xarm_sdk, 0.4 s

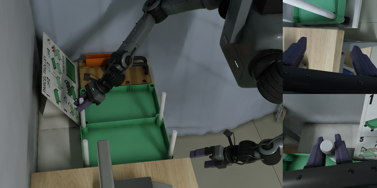R 655 -116 227, 76 14 -64, 19 -98 0, 23. L 191 190 186, 66 -36 -66, -69 8 -72, 94. Base. Camera 647 996 1519, -16 -66 -74, -98 17 6
right.set_servo_cartesian([654.8, -115.5, 227.1, 180.0, -50.4, 10.8])
right.set_gripper_position(208)
left.set_servo_cartesian([190.7, 190.0, 186.0, -132.4, -11.1, -108.4])
left.set_gripper_position(850)
base.move(0.0, 0.0, 0.0)

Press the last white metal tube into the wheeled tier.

right.set_servo_cartesian([653.2, -116.0, 210.2, 180.0, -50.4, 10.7])
right.set_gripper_position(3)
left.set_servo_cartesian([190.6, 190.1, 185.8, -132.4, -11.2, -108.4])
base.move(-0.1, 0.1, 0.0)
